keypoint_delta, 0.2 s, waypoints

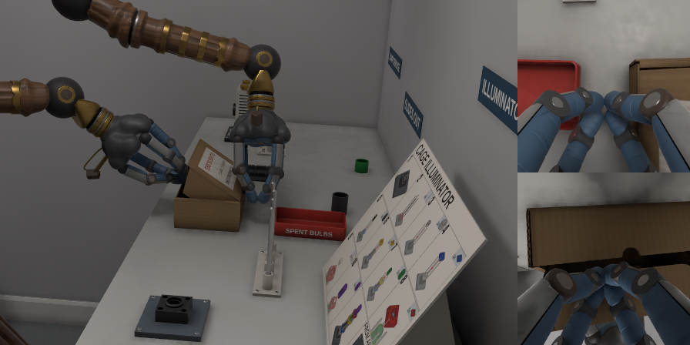R -145 471 1354, 81 57 15, 35 -66 67, 0, tips 0 -8 180, 11 0 181, 1 9 180, -10 1 179. L 26 500 1328, 2 91 -41, -76 -25 -59, 8, tips 0 14 180, 13 0 179, 0 -14 179, -13 2 179. Base. Camera 565, 2 32 95, 100 -5 0

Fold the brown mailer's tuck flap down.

R508502500499501500499501500t500524484i464500473m499465474r533499475 L497503500504500501497498496t500499499i500500500m500501499r491505503 B500500500
